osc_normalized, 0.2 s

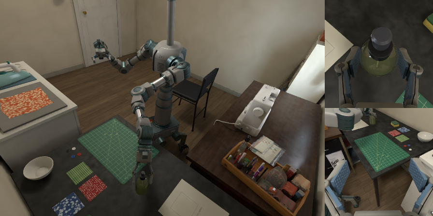R 489 -151 319, 16 96 -21, 99 -17 0, 96. L 563 702 109, 37 68 -64, 88 -47 1, 61. Base. Camera 756 1065 864, -45 -65 -62, -86 50 10

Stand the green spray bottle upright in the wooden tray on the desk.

[0.000, 0.000, 0.000, 0.000, 0.000, 0.000, -1.00, -0.140, 0.111, 0.087, 0.001, 0.003, -0.022, -0.15, 0.000, 0.000, 0.000]
